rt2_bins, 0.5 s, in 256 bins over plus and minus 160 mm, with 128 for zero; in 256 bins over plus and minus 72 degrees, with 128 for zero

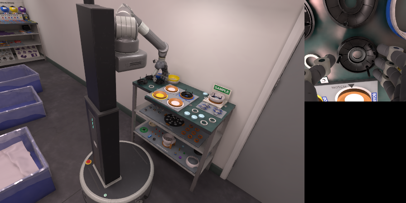R 544 226 44, 0 -1 -100, 100 2 0, 83, tips 0 -54 176, 30 52 178, 0 52 178, -30 52 178. Base. Camera -406 -824 674, 55 65 -53, 79 -60 9

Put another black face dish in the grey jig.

0 128 128 128 128 128 128 135 128 133 128 128 123 128 128 123 128 128 123 128 128 128 128
